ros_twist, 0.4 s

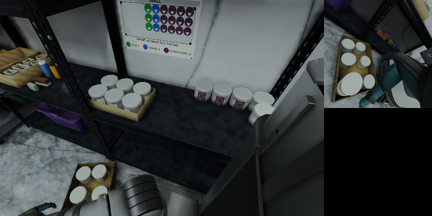R 491 156 335, 0 0 -100, -34 -94 0, 81, tips 12 -24 96, 18 103 96, 4 103 97. Base. Head -69 45. Camera -31 83 1105, 25 -66 -71, -94 -35 0

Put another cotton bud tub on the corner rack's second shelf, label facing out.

twist: {linear: {x: 0.000, y: 0.001, z: -0.092}, angular: {x: 0.00, y: 0.00, z: 0.00}}
gripper: {position: 0.081}
thumb: {thumb_x: 0.000, thumb_y: 0.000, thumb_z: 0.000}
index: {index_x: 0.000, index_y: 0.000, index_z: 0.000}
middle: {middle_x: 0.000, middle_y: 0.000, middle_z: 0.000}
cmd_vel: {linear: {x: 0.000, y: 0.000}, angular: {z: 0.000}}
head: {pan: 0.00, tilt: 0.00}
